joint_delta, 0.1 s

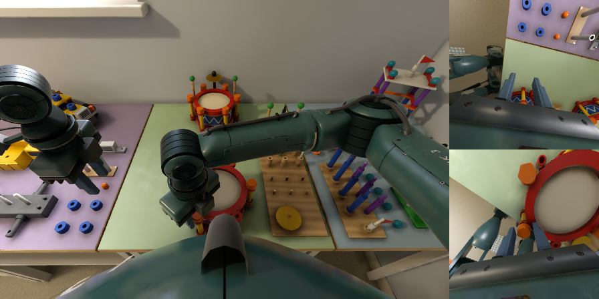R joints 78 4 -94 107 78 -89 54, 299 62 110, -1 -1 -100, 76 -65 -1, 35. L joints 91 72 -90 130 90 -90 -32, 342 271 189, 1 0 -100, 100 0 1, 35. Torso joints 368. Base. Head 0 48. Camera 108 0 546, 67 0 -74, 0 -100 0

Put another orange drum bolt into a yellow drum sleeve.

R500501500501498501501504
